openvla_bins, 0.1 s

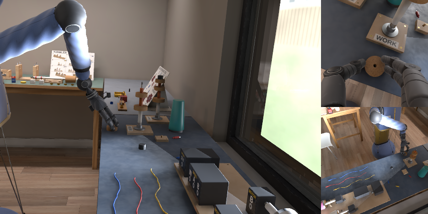R -258 93 1755, 48 81 34, 43 12 -90, 44, tips 0 -35 176, 15 25 176, -15 37 178. Base. Camera 529, 7 -97 -22

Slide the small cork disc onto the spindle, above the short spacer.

129 124 127 128 128 128 49 128 128 128 128 128 128 128 128 128 128 128 128
